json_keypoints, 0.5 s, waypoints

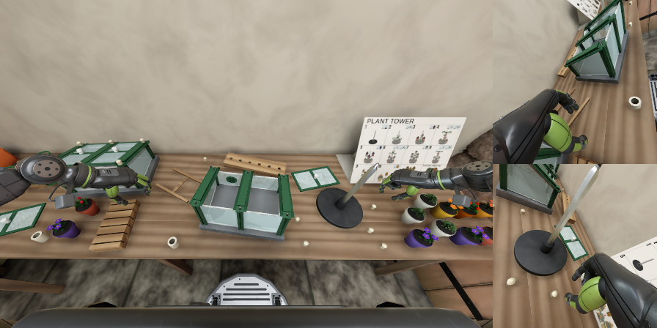R 421 -535 111, 0 1 -100, 70 71 1, 15, tips 15 25 124, 15 67 126, 6 44 74, -10 40 66, -21 39 59. L 377 366 169, -4 1 -100, -64 77 4, 52, tips 15 -14 124, 24 -80 126, 6 -80 125, -10 -40 66, -22 -39 59. Base. Head 0 49. Camera 99 -1 649, 66 0 -75, 0 -100 0
{"right": {"points": [420.8, -536.9, 230.7, 408.6, -547.6, 110.5, 433.2, -522.7, 110.9], "thumb": [14.7, 25.4, 124.3], "index": [15.3, 67.2, 125.5], "middle": [6.3, 43.6, 74.2], "ring": [-9.7, 40.5, 65.8], "little": [-20.9, 39.4, 59.5]}, "left": {"points": [382.5, 364.3, 288.7, 354.3, 393.1, 170.1, 400.4, 338.2, 167.5], "thumb": [14.9, -13.5, 124.1], "index": [23.6, -80.0, 125.6], "middle": [6.4, -80.4, 125.4], "ring": [-10.1, -40.0, 66.1], "little": [-21.8, -39.4, 59.1]}, "base": [0.0, 0.0, 0.000], "head": [-0.001, 0.851]}

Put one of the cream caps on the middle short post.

{"right": {"points": [420.1, -537.0, 174.1, 408.1, -547.9, 53.9, 433.0, -523.7, 54.2], "thumb": [14.6, 26.1, 125.0], "index": [15.0, 67.5, 125.6], "middle": [6.2, 43.3, 74.0], "little": [-20.6, 39.4, 59.6]}, "left": {"points": [368.8, 450.2, 262.3, 341.8, 474.0, 142.3, 396.0, 427.2, 142.3], "thumb": [14.9, -13.6, 124.2], "index": [23.6, -79.8, 125.6], "middle": [6.4, -80.9, 125.4], "ring": [-10.1, -40.1, 65.4], "little": [-21.6, -39.4, 59.1]}, "base": [0.1, 0.0, 0.000]}
